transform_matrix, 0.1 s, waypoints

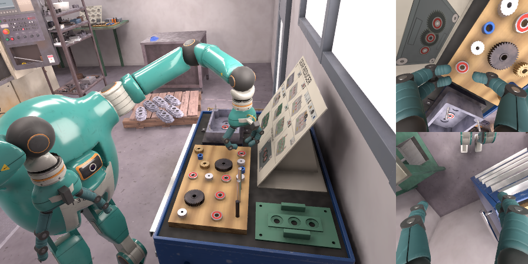R 367 -149 1074, 0 0 -100, 0 100 0, 126, tips 0 -75 146, 12 74 147, -12 74 147. L 489 368 1015, 0 0 -100, -54 -84 0, 34, tips 0 26 130, 12 -25 131, -12 -25 131. Base. Camera 842 -281 1534, -54 66 -52, 80 59 -8
right matrix: -1.000 0.000 0.003 0.367 0.000 1.000 0.000 -0.149 -0.003 0.000 -1.000 1.074; gripper: 0.126; thumb: 0.000 -0.075 0.146; index: 0.012 0.074 0.147; middle: -0.012 0.074 0.147
left matrix: 0.843 -0.538 0.003 0.489 -0.538 -0.843 -0.004 0.368 0.005 0.002 -1.000 1.015; gripper: 0.034; thumb: 0.000 0.026 0.130; index: 0.012 -0.025 0.131; middle: -0.012 -0.025 0.131
base: 0.000 0.000 0.000

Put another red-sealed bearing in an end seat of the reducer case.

right matrix: -1.000 0.000 0.002 0.368 0.000 1.000 0.000 -0.150 -0.002 0.000 -1.000 1.073
left matrix: 0.843 -0.538 0.001 0.489 -0.538 -0.843 -0.004 0.368 0.003 0.003 -1.000 0.996; gripper: 0.035; index: 0.012 -0.025 0.130
